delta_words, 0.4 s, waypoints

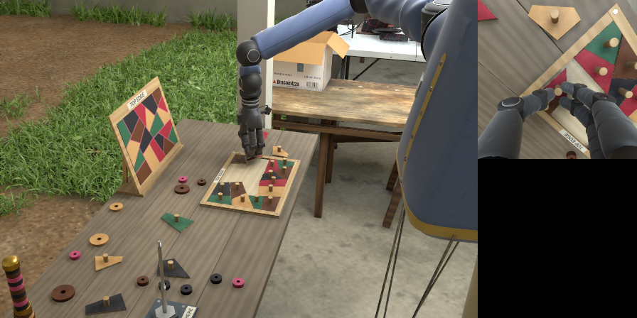R 38 919 1743, 0 100 0, 46 0 -89, 7, tips 0 -15 176, 15 15 178, -15 14 178. Base. Camera 966, 0 48 88, 100 0 0

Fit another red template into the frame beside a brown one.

R down 9 away 2 tipaway 0 close 2t500501500i500498499m500500500 B500500500
